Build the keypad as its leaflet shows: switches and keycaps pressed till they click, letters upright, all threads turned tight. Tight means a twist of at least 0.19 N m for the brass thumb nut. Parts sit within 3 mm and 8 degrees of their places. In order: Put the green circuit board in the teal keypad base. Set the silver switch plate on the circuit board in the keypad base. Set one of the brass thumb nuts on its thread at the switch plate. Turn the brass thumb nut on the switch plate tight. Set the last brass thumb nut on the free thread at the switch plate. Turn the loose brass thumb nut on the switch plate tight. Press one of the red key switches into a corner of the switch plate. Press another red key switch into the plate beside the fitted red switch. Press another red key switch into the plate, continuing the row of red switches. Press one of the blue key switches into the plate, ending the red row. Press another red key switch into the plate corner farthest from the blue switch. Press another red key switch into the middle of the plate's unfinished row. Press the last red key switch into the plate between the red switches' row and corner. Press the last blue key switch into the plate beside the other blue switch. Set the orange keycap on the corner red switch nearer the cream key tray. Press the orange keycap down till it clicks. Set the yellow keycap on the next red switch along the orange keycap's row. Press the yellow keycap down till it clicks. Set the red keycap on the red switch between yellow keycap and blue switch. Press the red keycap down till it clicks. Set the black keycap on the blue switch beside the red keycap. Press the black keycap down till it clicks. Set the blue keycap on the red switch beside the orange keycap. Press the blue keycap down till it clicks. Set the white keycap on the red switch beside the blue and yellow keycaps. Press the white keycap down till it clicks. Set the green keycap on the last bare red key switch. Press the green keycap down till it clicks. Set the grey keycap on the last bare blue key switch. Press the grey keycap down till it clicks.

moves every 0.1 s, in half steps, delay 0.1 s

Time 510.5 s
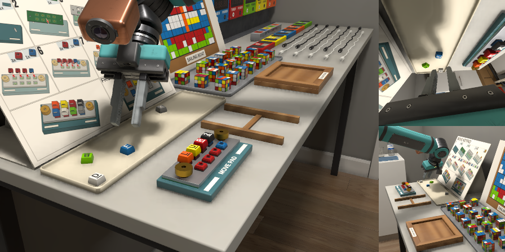C524 R471561389496582443600502496023

R508504501539406505500
R508508501539404511500
R510512499537406515500
R508512499534410517500
R508512499530418519500
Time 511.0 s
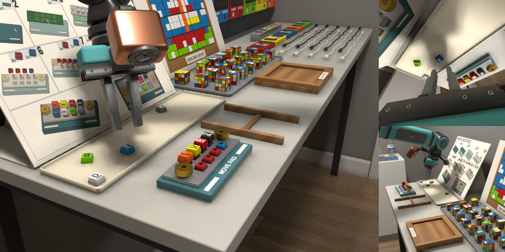C524 R472563389518594472582501557023

R506508501522436516500
R506506501515454513500
R504502500509474507500
hold
R502498500
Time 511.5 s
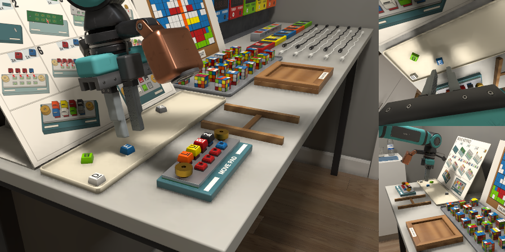C524 R472565389517598488560500580023

hold
hold
R500510500500498500500
R500522498
R500532498
R500532498
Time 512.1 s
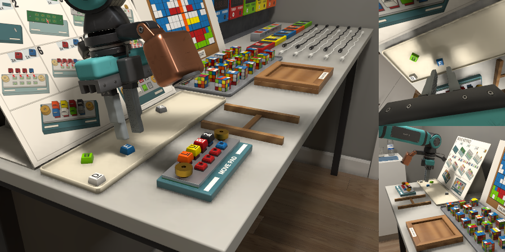C524 R472567389517598488559500581023

R502524500
R502514500
hold
hold
hold
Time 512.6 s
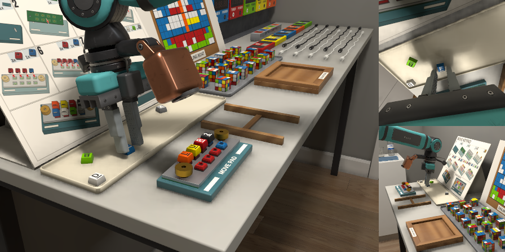C524 R472572389517598488559499581023

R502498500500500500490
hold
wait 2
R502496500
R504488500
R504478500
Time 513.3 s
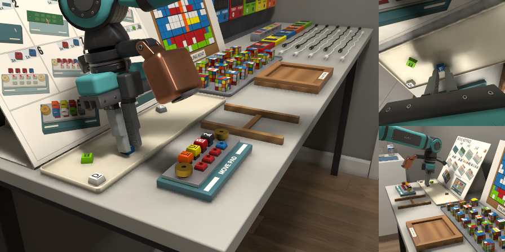C524 R472572389517598488559499581016

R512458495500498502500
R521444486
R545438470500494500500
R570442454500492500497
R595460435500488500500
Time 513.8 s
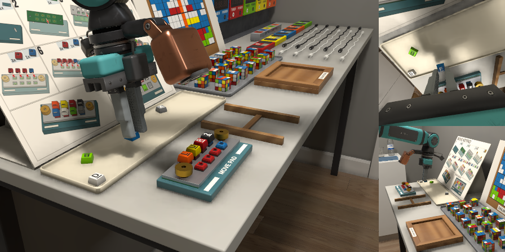C524 R476564386517598488557500582016

R612478424500486500500
R615498421500484498500
R608508426500484498500
R587510444
R563506460500492500500
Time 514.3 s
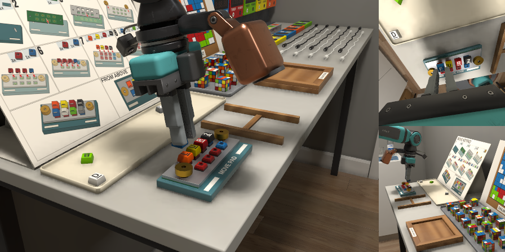C524 R498561371518598491548499587015

R536502477
hold
hold
R504498500
hold
hold
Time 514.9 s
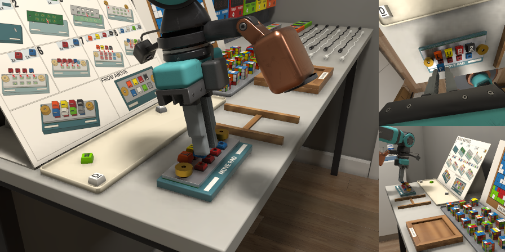C524 R502562368519598491547499588015

R502504500
R502510502
R502514502500498500500
R502514502
R502510500
R502506500
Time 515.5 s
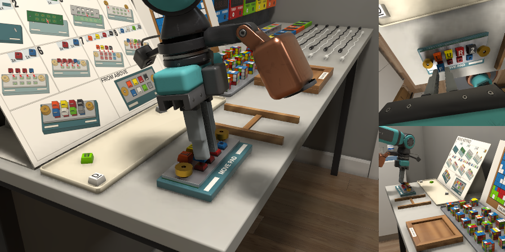C524 R502564368519598491546499589015

R502502498
hold
hold
R502498500500500500505
hold
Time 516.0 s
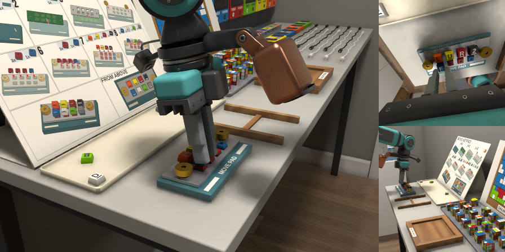C524 R502565368519598491546499589016

hold
R502490500
R502486500
R502486500
hold
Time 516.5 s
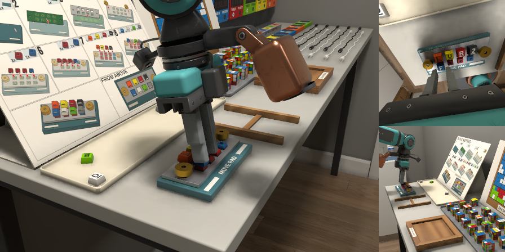C524 R502564368519598491546499589020

hold
R504496500
hold
hold
R502496500
hold
hold
R502496500
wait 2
R498498502505500512489
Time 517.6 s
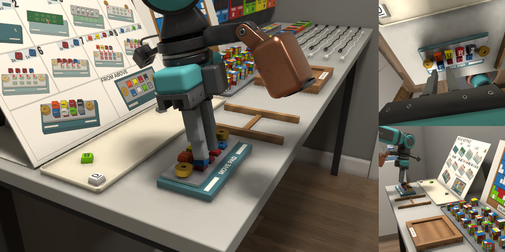C524 R502564368519598491546499589020

R494500505510500521500
R492500505515500531500
R492500505515500531500
R494510503510500525500
R496522502
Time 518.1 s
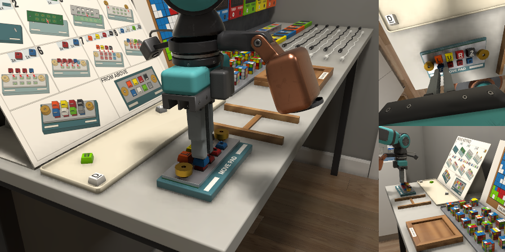C524 R500564369503600499546500589009

R500528502503500506500
R502528500
R502528500
R502526500
R502516500
R502502500
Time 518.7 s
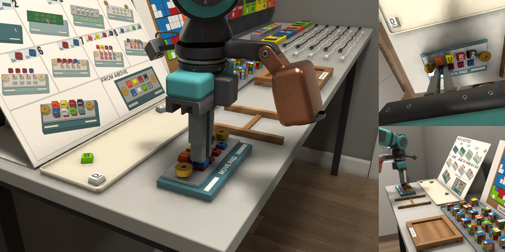C524 R500566369500600500546500589009

R502496500
R502492500
R502494500
R502496500
R502498500
hold
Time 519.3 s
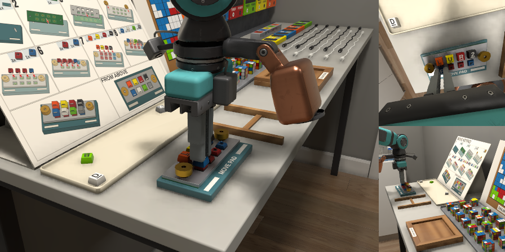C524 R500565369500600500546500589009

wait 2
R502490500
R496482498
R474472496498500496500
R445468495495502492515
R407478490493502485500
R375490489490504481500
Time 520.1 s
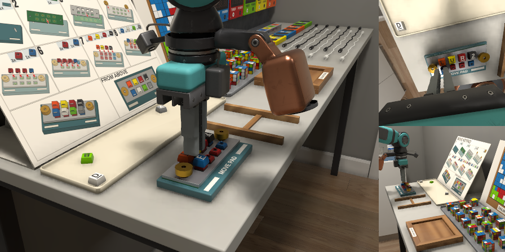C524 R495562369503600498547500588021

R358506487488504479500
R360518486488504479500
R386520488490502483500
R417516491493502489500
R453508494
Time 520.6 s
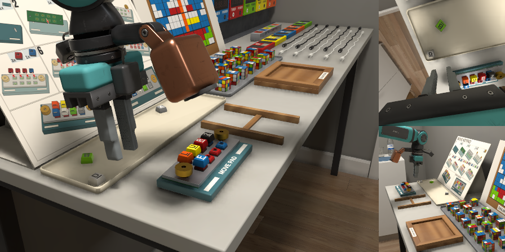C524 R469564367517598491549500587024

R480502498498500498500
hold
R500498500
hold
hold
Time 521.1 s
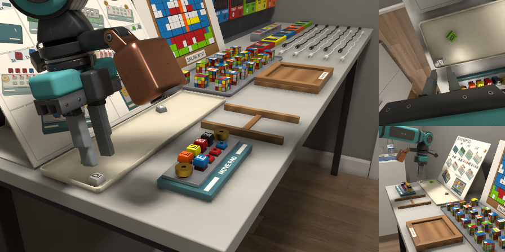C524 R465565366518598490549500587024

R502512498
R502524498
R502534498
R502532500
R502522500
R502514500
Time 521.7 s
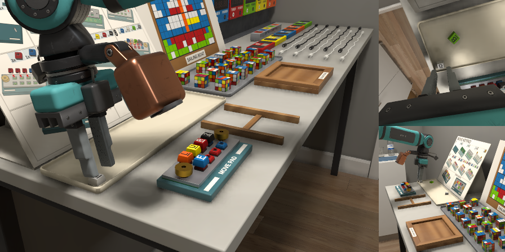C524 R465570366518598490549500587024

hold
hold
hold
hold
R502498500500500500489
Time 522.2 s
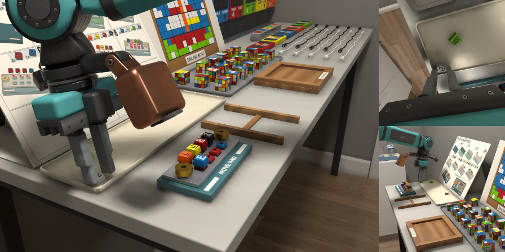C524 R465572366518598490549500587024

hold
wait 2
R502492500
R502484500
R510468501
R520446502
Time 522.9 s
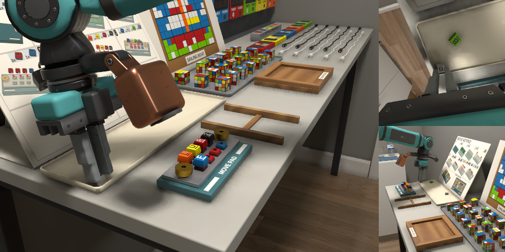C524 R465571366518598490549500587015

R547436508
R578434515500498500500
R612450522
R637472526500496500500
R649492529
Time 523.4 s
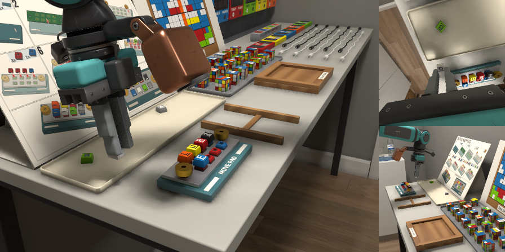C524 R477560369518598490548500588015

R647504527
R629508525500498500500
R598508519
R563504512
hold
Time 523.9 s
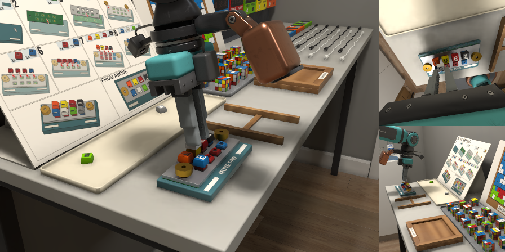C524 R502561373518598490547500588015

hold
R508498499
hold
R504498500
hold
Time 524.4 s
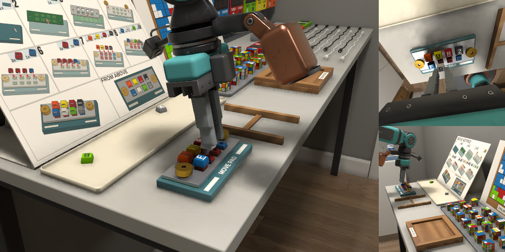C524 R505562374518598490547500588015

R502500500
R502504500
R502510500
R504512500
R504512500
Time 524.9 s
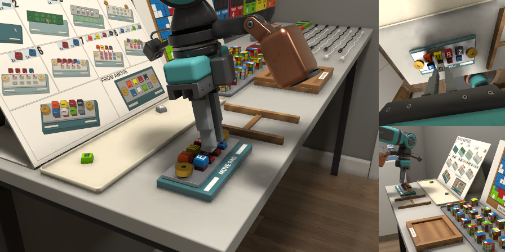C524 R505563374518598490547500588015

R504508500
R502504500
hold
hold
hold
R502498500500500500505
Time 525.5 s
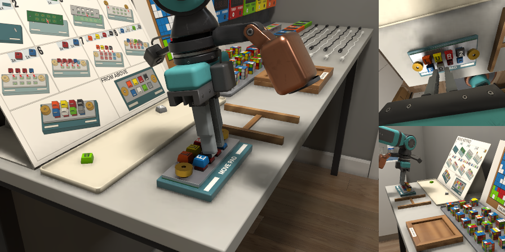C524 R505565374518598490547500588015

hold
hold
hold
R502494500
R502490500
R502488500
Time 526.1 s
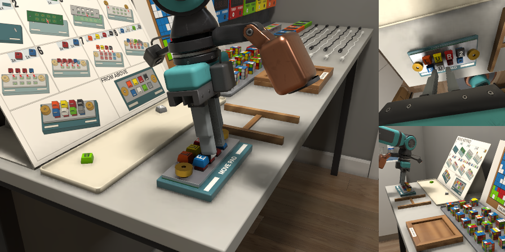C524 R505564374519598490547500588020

hold
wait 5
R504498498
hold
hold
hold
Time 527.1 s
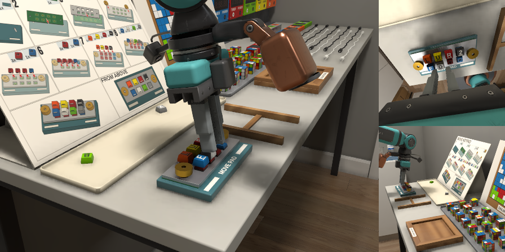C524 R505564374519598490547500588020

hold
R498498502507500511489
R494500505512500521500
R492500505515500531500
R493502507515500531500
R494512505512500523500
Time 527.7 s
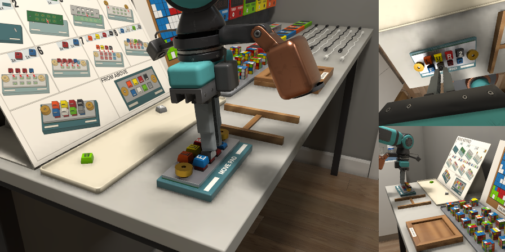C524 R504564374508600496547500588008

R498522502
R500530500
R500530500
R500530500
R500528500
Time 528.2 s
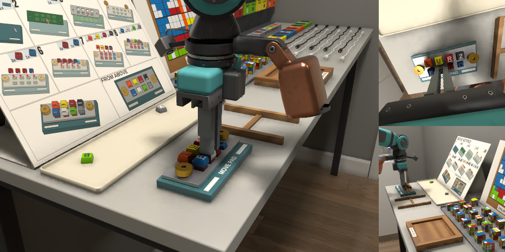C524 R503566375500600500547500588008

R500516500
R500504500
R500498500
R500494500
hold
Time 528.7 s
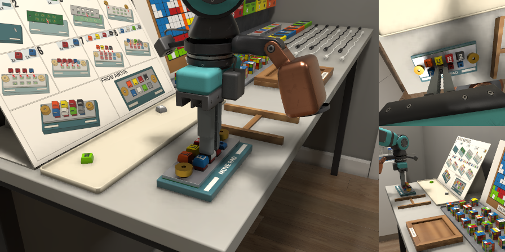C524 R503565375501600500547500588008

R502498500500500502500
hold
hold
hold
R502492500
R496484500500504500500
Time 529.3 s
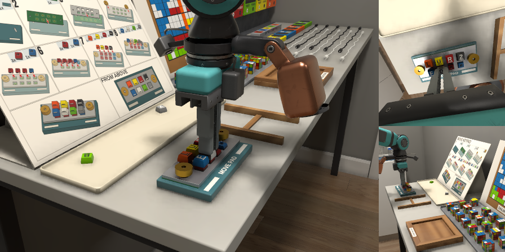C524 R503566375500600500547500588008

R474474502498516498500
R448468505495532494515
R409474510493554491500
R377484513491572487500
R353498517487584487500
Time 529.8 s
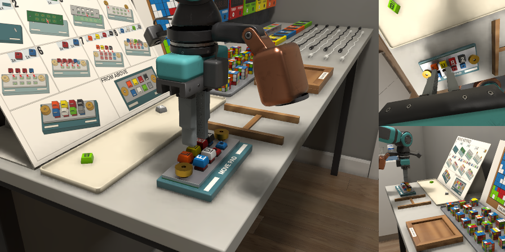C524 R494561376503600497563500578023

R345508520483592487500
R347516520483590491500
R357518519483586493500
R387516514486568497500
R419512509490548499500
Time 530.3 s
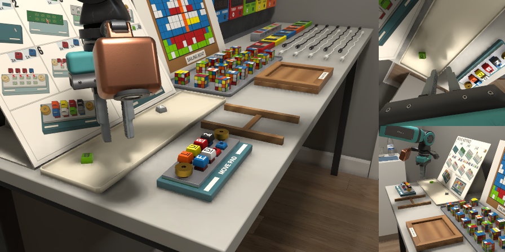C524 R464563379506599484596499529023

R454506506494528501500
R478500502
hold
hold
hold
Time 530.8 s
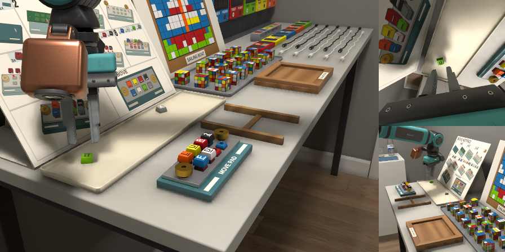C524 R456565380503598480599500512023

R502512500
R502524498
R502534498500502500500
R502532498
R502524500
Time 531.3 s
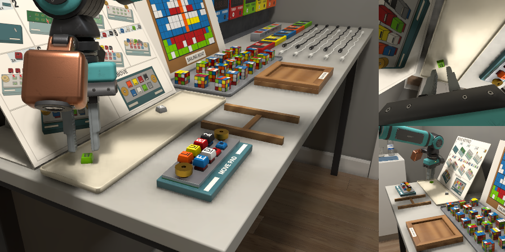C524 R455570380503598479599500512023

R502514500
hold
hold
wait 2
R502498500500500502490
hold
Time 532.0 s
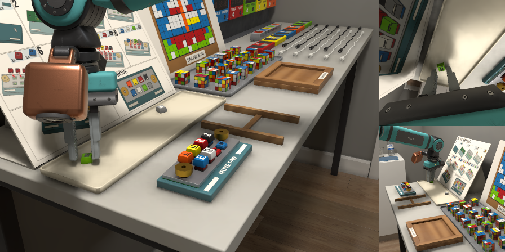C524 R455572380503598479599500511023

hold
R504496500500500500500
hold
hold
R502492500
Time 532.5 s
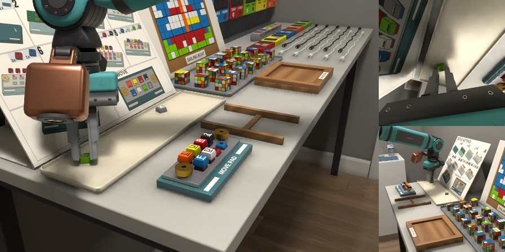C524 R456572380502598479599500511016

R502482500
R506466499500504500500
R512446501500512500500
R526434500500530500500
R544434500500552500500
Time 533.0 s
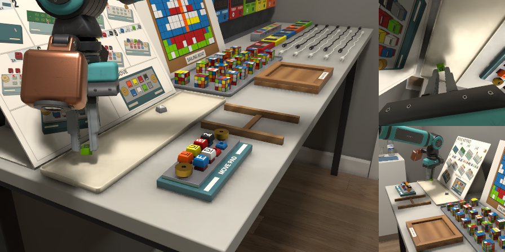C524 R457565380501598479600500505016

R562448500500574500500
R574468501500592500500
R581482503500602502500
R585492502500606502500
R587496502500608502500
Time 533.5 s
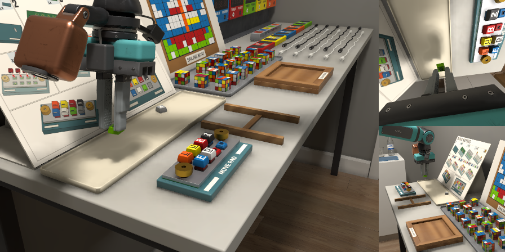C524 R470559381489598482585500448016

R587500502500608500500
R586502500500608500500
R589504502500608500500
R589506502500610500500
R589506502500610502500
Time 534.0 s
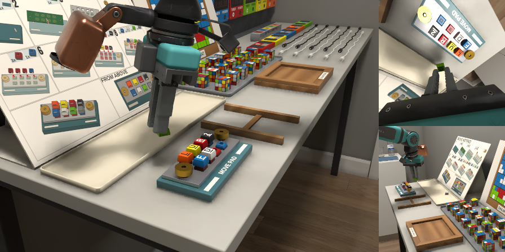C524 R487560381481598494527499404016

R584506500500606502500
R580504501500600500500
R568504502500586500500
R552502501502566500500
R534502501502544500500
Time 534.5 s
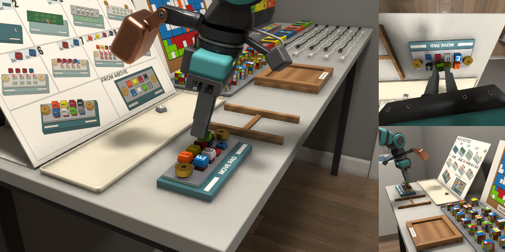C524 R501561381480598506467499406016

R520498500
hold
hold
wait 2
R502502498
R502508498
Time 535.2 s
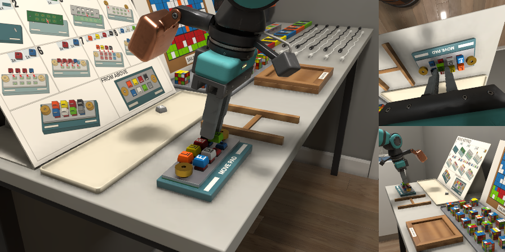C524 R504562381481598510454500411016

R502512498
R502512500
R502510500
R502506500
hold
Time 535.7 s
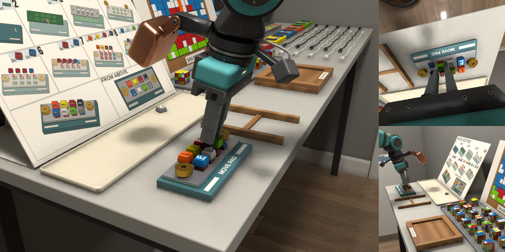C524 R504564381482598510454500411016

hold
hold
R502498500500500500505
hold
hold
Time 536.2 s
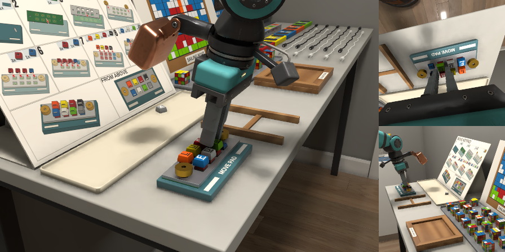C524 R504565381482598510454500411021

hold
R504496500
R504492500
R504490500
R502490500
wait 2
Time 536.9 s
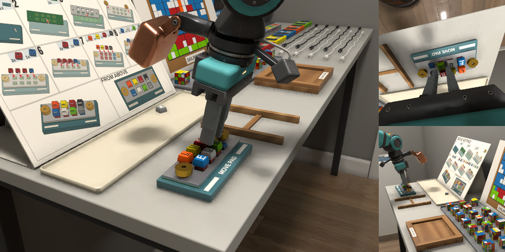C524 R504564381482598510454500411021

hold
R506498497495500490489
R510498495488500481500
R513500493485500471500
R513502493483500469500
R512512495488500477500
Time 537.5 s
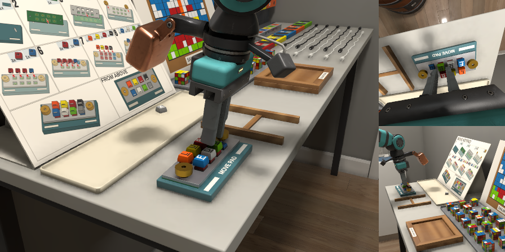C524 R505564381492600504454500411021

R508524497
R506528499497500494500
R504530500
R504530500
R504528500
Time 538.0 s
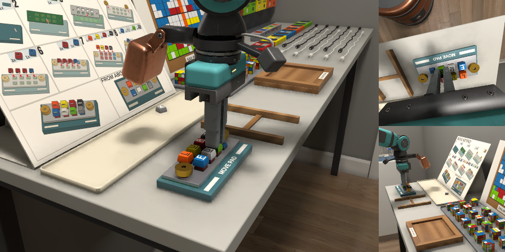C524 R506566380499600500454500411009

R504516500
R504504500
R504496500
R504492500
R504494500
R504498500
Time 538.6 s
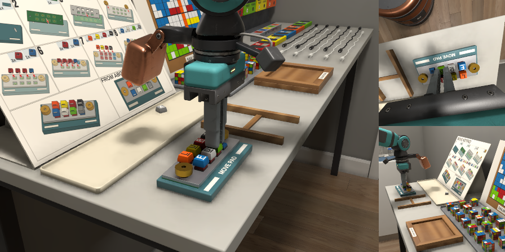C524 R506566380500600500454500411009

hold
hold
hold
R500490500
R499482506500496502500
R488470527502484504500
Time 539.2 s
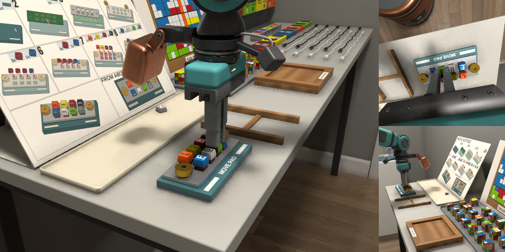C524 R506565380500600500454500411009

R477464552503468506515
R460468586503450510500
R446478615503432512500
R438492634503422514500
R433500645501416516500
